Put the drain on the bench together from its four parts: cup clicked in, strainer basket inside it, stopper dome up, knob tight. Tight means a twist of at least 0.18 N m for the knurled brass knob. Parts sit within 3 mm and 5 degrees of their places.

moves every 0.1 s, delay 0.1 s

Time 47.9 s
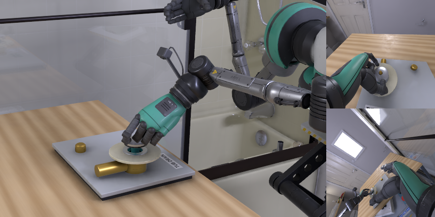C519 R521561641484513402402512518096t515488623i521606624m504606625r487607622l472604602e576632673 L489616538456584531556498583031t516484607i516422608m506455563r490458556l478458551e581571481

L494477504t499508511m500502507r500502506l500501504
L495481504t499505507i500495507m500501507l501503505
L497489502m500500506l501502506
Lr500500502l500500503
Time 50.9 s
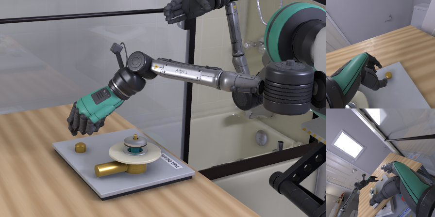C519 R521561641484513402402512518096t515488623i521606624m504606625r487607622l472604602e576632673 L458620555479591537586499551022t515478624i515427625m506456573r490459565l479461558e565575509

L500501500t500499500i500501500m500500501r499500500l500500501
Lt500501500i500499500r500500501
Lm500500501r500500501
hold
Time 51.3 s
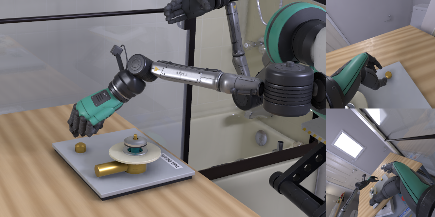C519 R521561641484513402402512518096t515488623i521606624m504606625r487607622l472604602e576632673 L458621555479591537586500551020t515478624i515428625m506457574r490460566l478461560e565576509

hold
L499505502
L497510505
L495515508
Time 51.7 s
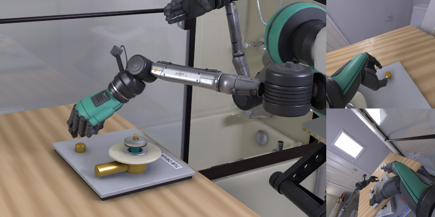C519 R521561641484513402402512518096t515488623i521606624m504606625r487607622l472604602e576632673 L458622555479590537586500551022t515479624i515428625m506456574r490460566l478461560e565576509

L494517508
L495517507
L497515506
L498511504
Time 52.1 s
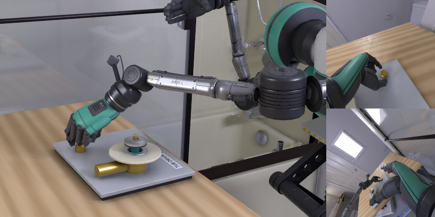C519 R521561641484513402402512518096t515488623i521606624m504606625r487607622l472604602e576632673 L455629559479591537586499551022t515479624i515428625m506456574r490460566l478461560e564580516

L499507502
L500504500
hold
hold
